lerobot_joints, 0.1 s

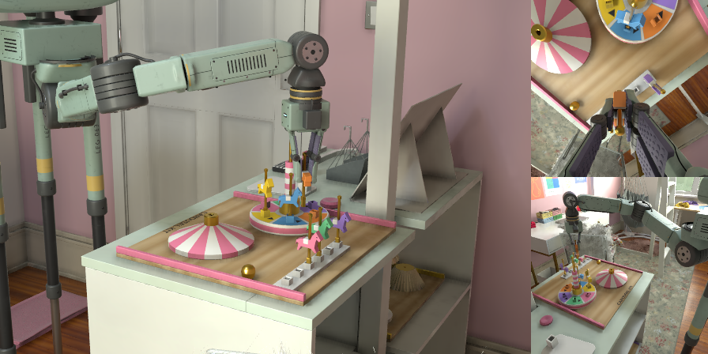R joints 22 104 -83 79 -77 99 -92, 774 191 947, 1 0 -100, 48 88 0, 13. Torso joints 617. Base. Camera 1714 -915 1364, -66 70 -28, 72 69 1
{"j1.pos": 21.8, "j2.pos": 104.3, "j3.pos": -83.2, "j4.pos": 79.3, "j5.pos": -77.3, "j6.pos": 98.8, "j7.pos": -91.8, "grip.pos": 11, "t1.pos": 616.8, "forward.pos": 0.0, "left.pos": 0.0, "turn_left.pos": 0.0}

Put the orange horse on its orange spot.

{"j1.pos": 17.3, "j2.pos": 105.1, "j3.pos": -84.8, "j4.pos": 81.3, "j5.pos": -75.8, "j6.pos": 97.0, "j7.pos": -68.0, "grip.pos": 0, "t1.pos": 616.8, "forward.pos": -0.2, "left.pos": 0.0, "turn_left.pos": 0.0}
